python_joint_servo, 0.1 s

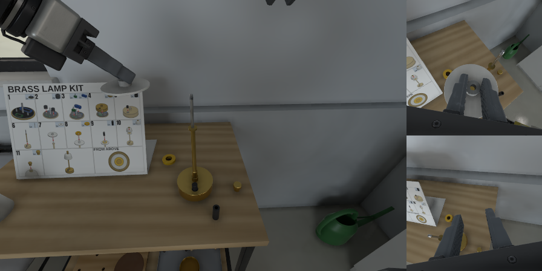R joints 143 66 -88 106 -85 98 40, 413 -319 1270, 71 -1 -71, -1 -100 0, 34. L joints 87 19 -46 97 -95 89 8, 456 -33 1159, 27 -65 -71, -92 -38 0, 20. Torso joints 359. Base. Head -24 36. Camera 120 -36 1248, 74 -33 -59, -41 -91 0
right.servo_j([2.501, 1.154, -1.539, 1.847, -1.476, 1.715, 0.705])
right.gripper.move(0.034)
left.servo_j([1.515, 0.326, -0.806, 1.692, -1.659, 1.545, 0.135])
left.gripper.move(0.020)
torso.move(0.359)
base.move(0.000, 0.000, 0.000)
head.move(-0.426, 0.630)

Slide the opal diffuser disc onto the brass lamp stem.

right.servo_j([2.501, 1.152, -1.539, 1.847, -1.475, 1.715, 0.706])
left.servo_j([1.533, 0.293, -0.818, 1.675, -1.673, 1.535, 0.154])
left.gripper.move(0.011)
